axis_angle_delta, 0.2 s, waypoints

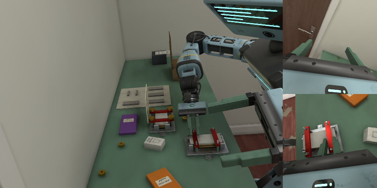R 415 -22 880, 0 67 -74, 100 0 1, 17. L 430 491 1230, 98 -5 -18, 0 -96 27, 110. Base. Camera 524 890 1506, 8 -90 -43, -99 -4 -11

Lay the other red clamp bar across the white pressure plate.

right position: 0.0 0.0 0.0; rotation: -0.57 0.76 -0.30 0.1; gripper: 2.7
left position: 0.0 0.0 0.0
base: 0.0 0.0 0.0
